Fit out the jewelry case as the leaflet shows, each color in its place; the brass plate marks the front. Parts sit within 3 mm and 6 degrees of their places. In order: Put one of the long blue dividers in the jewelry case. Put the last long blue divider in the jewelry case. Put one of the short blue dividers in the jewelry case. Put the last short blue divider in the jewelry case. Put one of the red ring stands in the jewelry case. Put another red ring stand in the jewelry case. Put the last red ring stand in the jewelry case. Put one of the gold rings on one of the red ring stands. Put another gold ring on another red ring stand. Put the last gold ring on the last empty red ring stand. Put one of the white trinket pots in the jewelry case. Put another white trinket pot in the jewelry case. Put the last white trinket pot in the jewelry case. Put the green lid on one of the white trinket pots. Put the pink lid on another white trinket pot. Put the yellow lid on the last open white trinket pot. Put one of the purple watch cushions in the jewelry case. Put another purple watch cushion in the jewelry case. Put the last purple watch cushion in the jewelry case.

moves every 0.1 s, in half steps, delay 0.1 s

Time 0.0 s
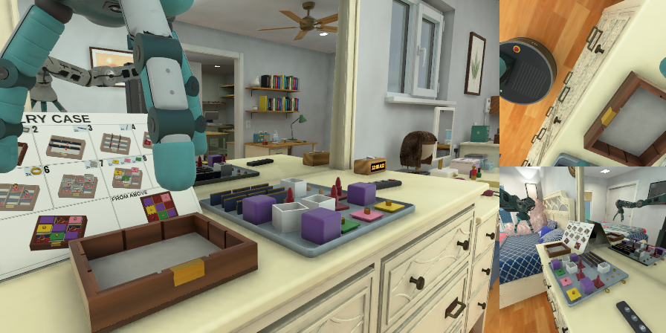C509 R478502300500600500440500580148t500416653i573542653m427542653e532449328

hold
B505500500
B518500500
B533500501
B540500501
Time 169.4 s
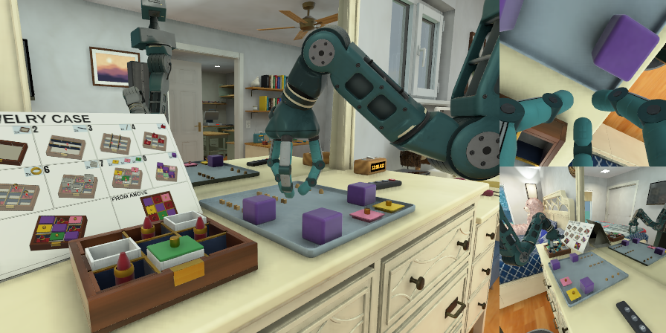C509 R521528381500600499560500420022t500481652i516509652m483510652e583509359

R611506575501522499500
R608510575501526499500
R608516575501530499500
R606520574501532499500
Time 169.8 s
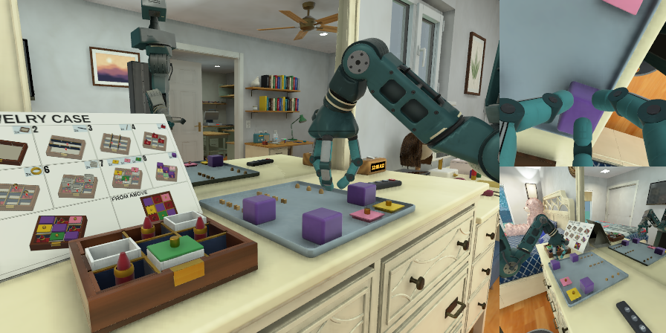C509 R547530399500600499544499410022t500481652i516509652m483510652e601511358

R602528570501532499500
R589538563501530499500
R569548549501524499500
R546552533501516499500
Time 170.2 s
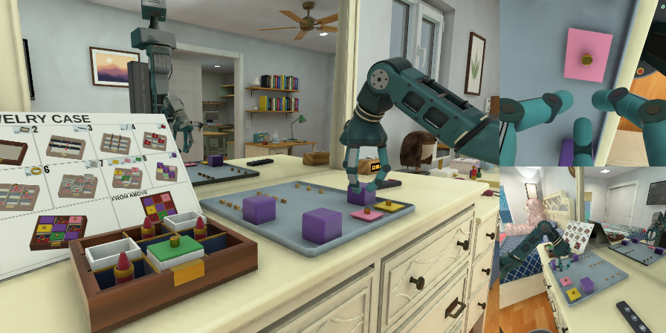C509 R564536411500600499526499403022t500481652i516509652m483510652e607511353

R523544516501508499500
R507532507501504499500
R501516501
hold
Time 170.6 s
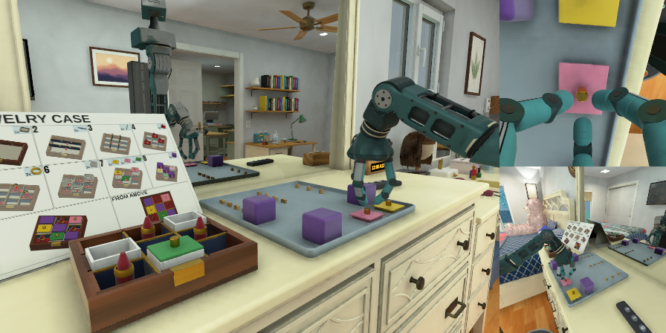C509 R569544414500600499520499402022t500481652i516509652m483510652e609510349

hold
hold
R500512503
R500522503503500500500
R499524501
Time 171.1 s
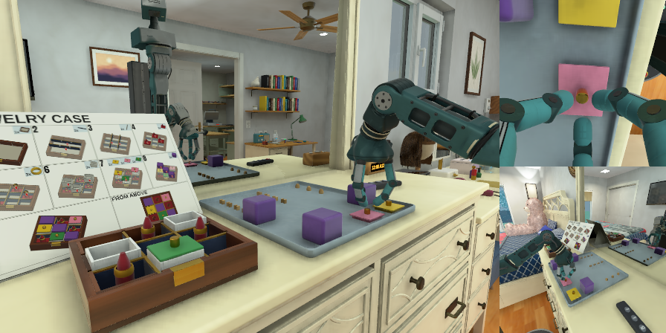C509 R569545414501600500521500402022t500481652i516509652m483510652e610510348

R500518500t500502500i498499500m502499500
R500514500t500504500i496498500m504498500
R500510500t500504500i496498500m504498500
Rt500504500i496497500m504497500
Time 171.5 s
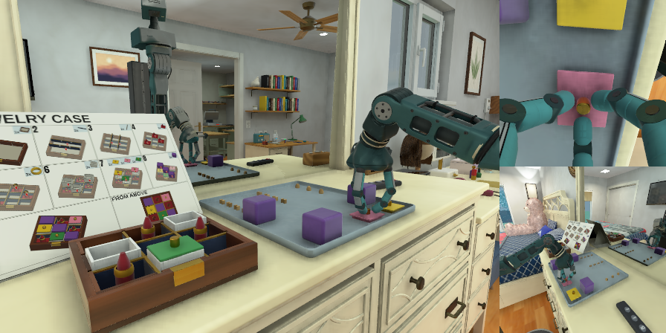C509 R569549414501600501520500402017t500484652i514508653m485509653e611510347

Rt500504500i496497500m504497500
Rt500504500i499500500m504497500
Rt500501500i498499499m501499499
Rt500503498i494496497m505497497
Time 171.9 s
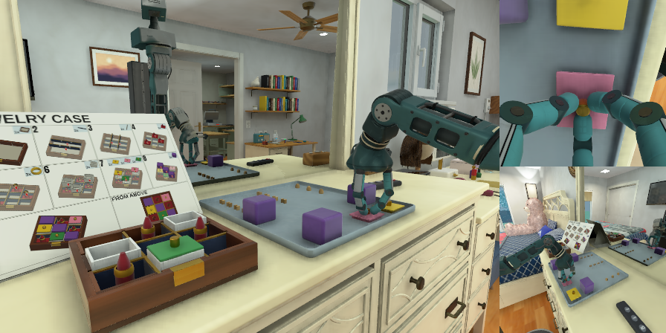C509 R568549414501600501521501402010t500487653i512507653m488507653e611510347

Rt500505497i491495495m507496495
R500500500t500504498i493496497m506497497
R500490500
R500478500
R496458499500498500500t500504498i494496496
R486440495m506496497
